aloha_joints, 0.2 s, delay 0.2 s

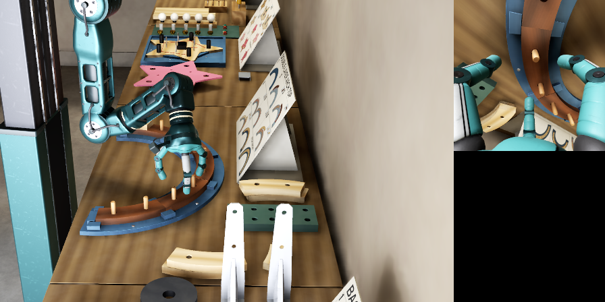R joints 7 -8 137 -35 -104 -135, 316 -90 940, 0 1 -100, -36 93 1, 94, tips 0 -55 153, 48 28 152, -47 27 152. Torso joints 743. Base. Camera 635 -1575 1788, -12 88 -45, 99 15 2
[0.130, -0.141, 2.392, -0.608, -1.823, -2.356, 0.63, 0.000, -0.055, 0.153, 0.048, 0.028, 0.152, -0.047, 0.027, 0.152, 0.743, 0.000, 0.000, 0.000]

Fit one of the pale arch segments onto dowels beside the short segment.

[0.417, 0.170, 2.020, -0.706, -1.877, -2.176, 0.64, 0.000, -0.055, 0.153, 0.048, 0.027, 0.152, -0.047, 0.027, 0.152, 0.743, 0.000, 0.000, 0.000]
